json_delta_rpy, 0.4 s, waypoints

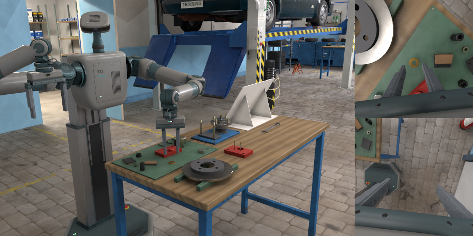R 325 -457 297, 0 0 -100, 0 -100 0, 128. L 604 -36 59, 0 0 -100, -71 -70 0, 46. Base. Camera 1610 -1095 621, -65 71 -27, 75 67 -3

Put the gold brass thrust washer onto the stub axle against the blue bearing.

{"right": {"position": {"x": 0.2, "y": 0.0, "z": 0.1}, "rotation": {"roll": -0.1, "pitch": -0.1, "yaw": 0.0}}, "left": {"position": {"x": -1.0, "y": 0.3, "z": -46.4}, "rotation": {"roll": 0.0, "pitch": 0.1, "yaw": 0.0}}, "base": {"forward": 0.0, "left": 0.1, "turn_left": 0.0}}
